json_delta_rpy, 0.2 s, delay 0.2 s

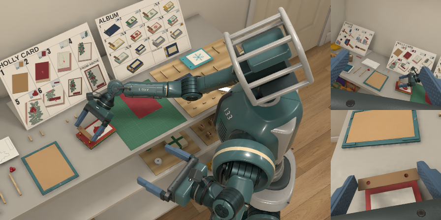R 661 -24 879, 41 68 -61, 86 -51 0, 94. L 272 359 1326, 93 -35 -7, -35 -94 1, 110. Base. Camera 100 991 2287, 15 -64 -75, -97 -24 1

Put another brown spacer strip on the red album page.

{"right": {"position": {"x": 1.0, "y": 0.7, "z": -5.2}, "grip": 0.76}}
